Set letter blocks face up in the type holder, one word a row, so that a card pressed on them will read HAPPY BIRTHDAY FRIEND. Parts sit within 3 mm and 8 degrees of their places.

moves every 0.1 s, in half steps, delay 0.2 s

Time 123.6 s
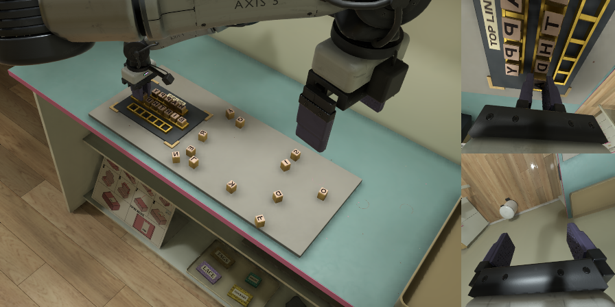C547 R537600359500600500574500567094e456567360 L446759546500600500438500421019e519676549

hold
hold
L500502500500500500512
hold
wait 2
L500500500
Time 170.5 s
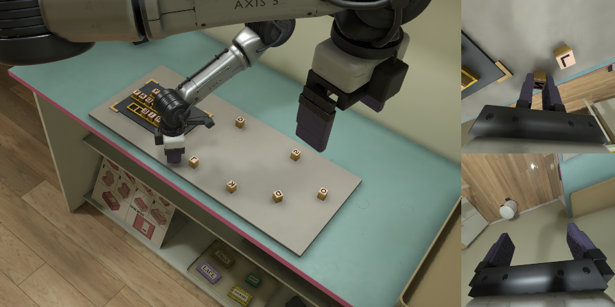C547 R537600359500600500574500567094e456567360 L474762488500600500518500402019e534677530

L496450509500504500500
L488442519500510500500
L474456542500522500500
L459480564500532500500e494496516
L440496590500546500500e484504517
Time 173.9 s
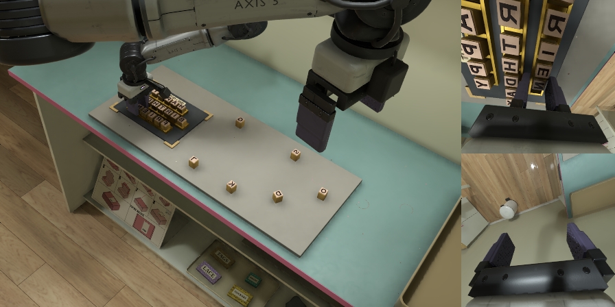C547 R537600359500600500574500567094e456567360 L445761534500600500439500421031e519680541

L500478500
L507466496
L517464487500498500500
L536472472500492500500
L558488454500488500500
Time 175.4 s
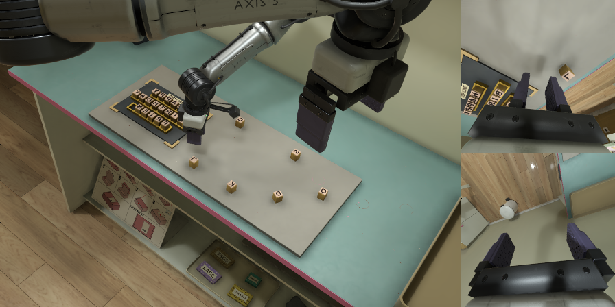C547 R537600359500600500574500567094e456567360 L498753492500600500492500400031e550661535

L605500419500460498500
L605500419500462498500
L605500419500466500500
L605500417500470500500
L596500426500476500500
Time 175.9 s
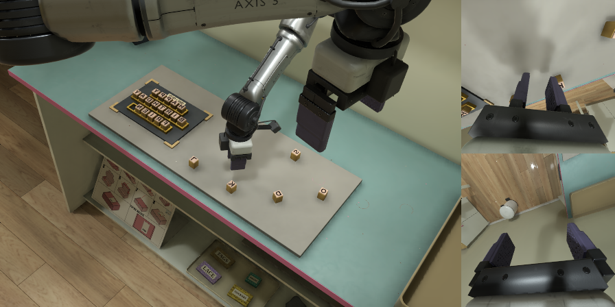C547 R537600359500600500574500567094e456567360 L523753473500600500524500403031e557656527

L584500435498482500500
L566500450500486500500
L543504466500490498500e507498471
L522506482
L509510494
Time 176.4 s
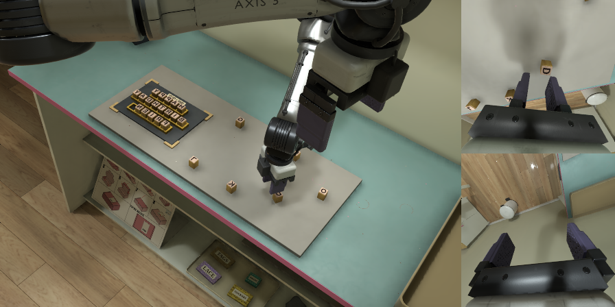C547 R537600359500600500574500567094e456567360 L543754457500600500540500408031e560655518

L502510500500500500500
hold
hold
hold
L498508500500498500500
L499516502
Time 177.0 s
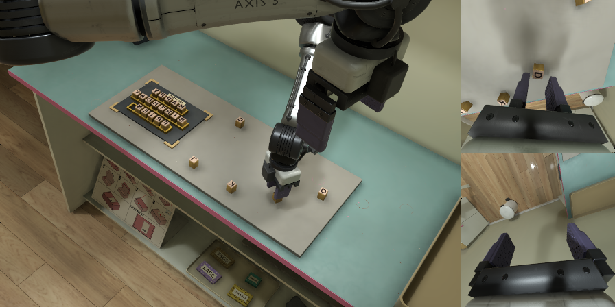C547 R537600359500600500574500567094e456567360 L544755456500600500540500408031e560656516

L498524500
L500528500
L500526500
L500518500
hold
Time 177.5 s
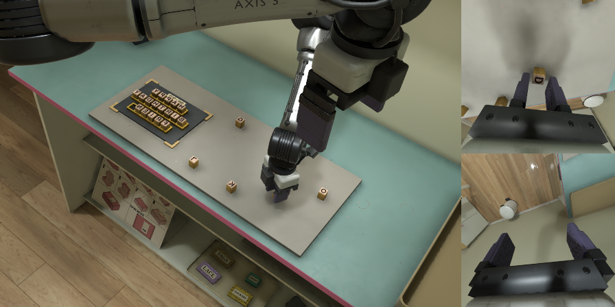C547 R537600359500600500574500567094e456567360 L544761456500600500541500409031e558659515

hold
L500500502500500500469
hold
hold
hold
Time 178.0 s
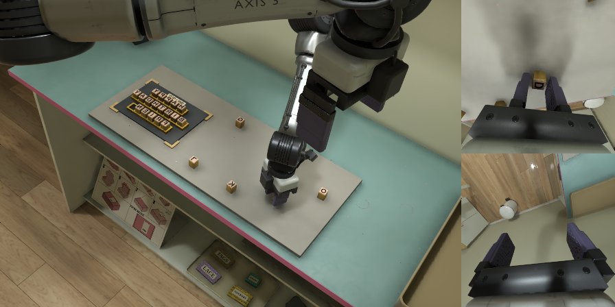C547 R537600359500600500574500567094e456567360 L543762457500600500541500409031e557660514

hold
hold
hold
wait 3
L502486500
L500468500
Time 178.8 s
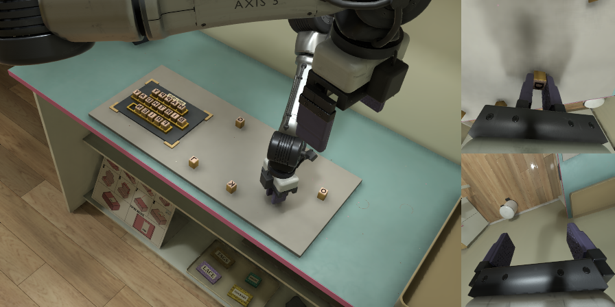C547 R537600359500600500574500567094e456567360 L543762457500600500541500409019e557660514

L497450503
L486442510500502500500
L467456525500506500500
L446478541500512500500
L422494559502516500500
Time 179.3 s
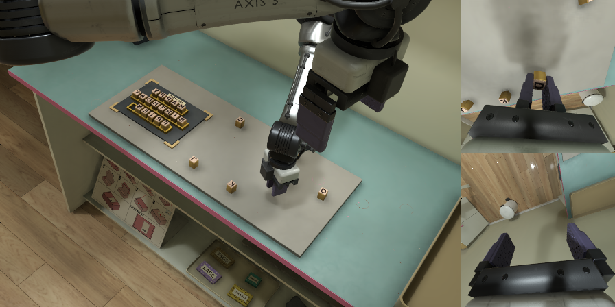C547 R537600359500600500574500567094e456567360 L542751458500600499540499408019e560654520

L409498571500520500500
L400502577500524502500
L399502580500530502500
L396500578500534500500e480514528
L397500580500536500500
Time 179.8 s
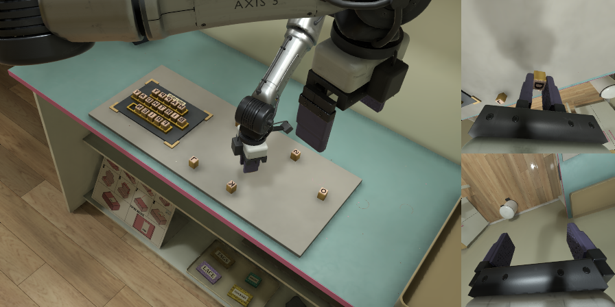C547 R537600359500600500574500567094e456567360 L517750477500600500519500402019e556655531

L398500578500536500500
L399500580500538500500
L397502580500538500500
L396500578500538502500
L396500578502538500500
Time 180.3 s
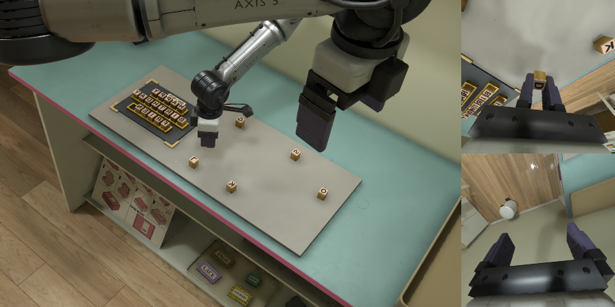C547 R537600359500600500574500567094e456567360 L493750496500600499489499401019e548661537

L399500580502538500500e453538508
L398502578500534500500e448538507
L398500578500532500500e441538511
L397500580500530502500e434538515
L400500577500526502500e432536516
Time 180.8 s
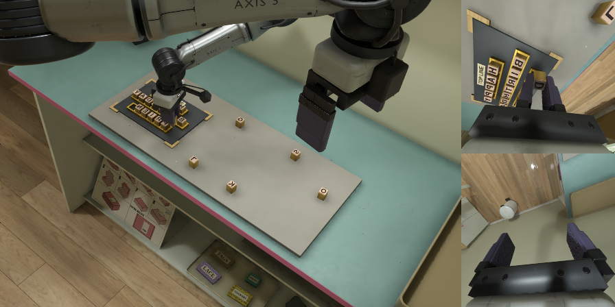C547 R537600359500600500574500567094e456567360 L466750517500600500457500410019e535671541

L412500568500520500500e435532513
L426500556500514500500
L448506540500510500500
L469514524500506500500
L488526509
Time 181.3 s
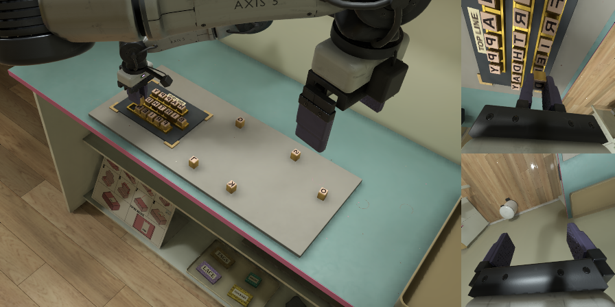C547 R536600359500600500574500567094e456567360 L442750535500600500440500420019e519679544

L497532503
L500528500
L500520500
hold
hold
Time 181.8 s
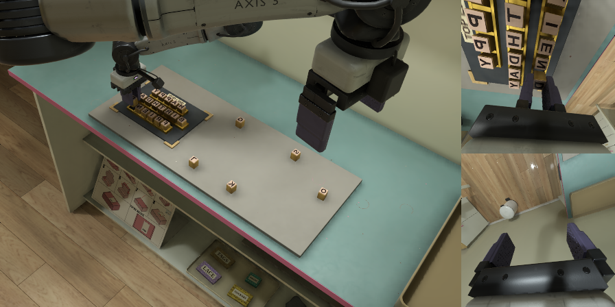C547 R537600359500600500574500567094e456567360 L440757538500600500439500421019e516681543

hold
L500508500
L500514500
L500516500
L500514500
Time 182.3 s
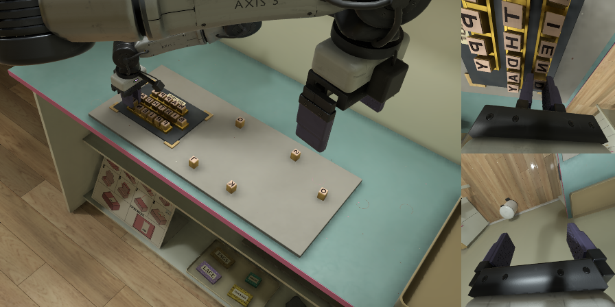C547 R537600359500600500574500567094e456567360 L440759538500600500439500421019e515681543

L500510500
hold
L500502500
hold
L500502500500500500511
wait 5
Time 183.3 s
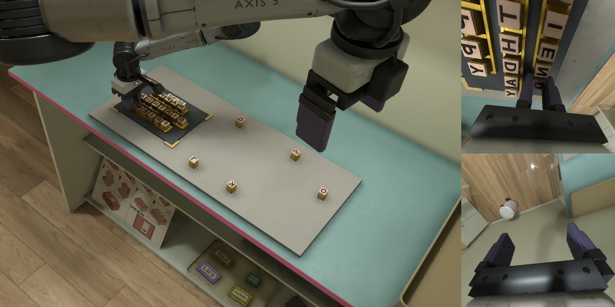C547 R537600359500600500574500567094e456567360 L440761538500600500439500421026e514682542

L500496500
L500484500
L500466498500500500540
L500438492500500500540e516490506
L496418478500500500540
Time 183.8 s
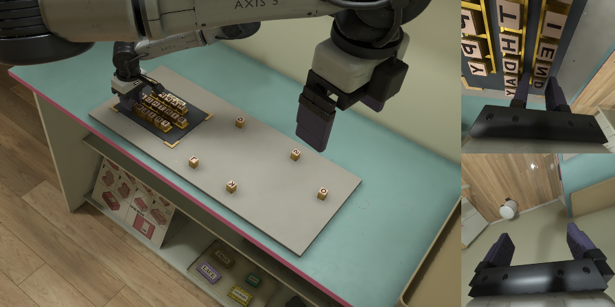C547 R537600359500600500574500567094e456567360 L440759538500600500439500421034e515681543

L496412453500500500540
L492416436500500500537
L493440440
L495466456
L496486476
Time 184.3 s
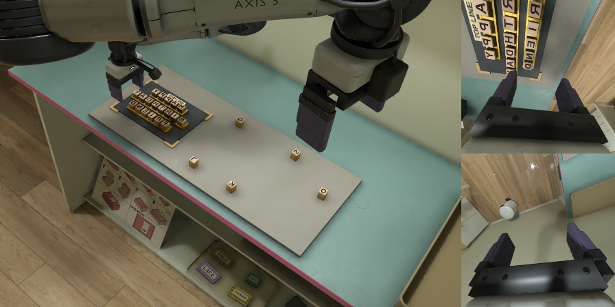C547 R537600359500600500574500567094e456567360 L438737526499600500439500421084e518680543

hold
L500500500
hold
hold
hold
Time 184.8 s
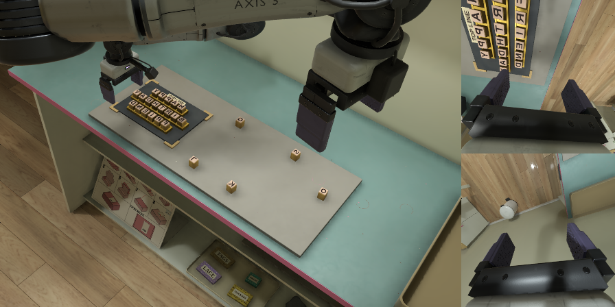C547 R537600359500600500574500567094e456567360 L438735523500600500439500421094e517681542

hold
hold
hold
hold
hold
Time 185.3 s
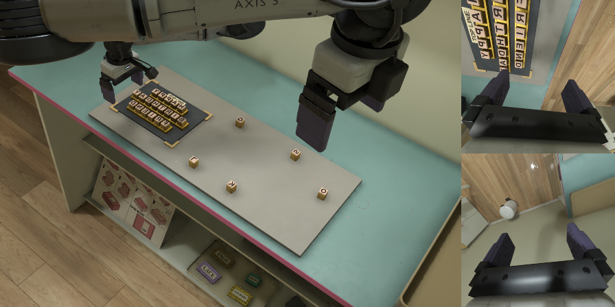C547 R537600359500600500574500567094e456567360 L438735523500600500439500421094e517681542

hold
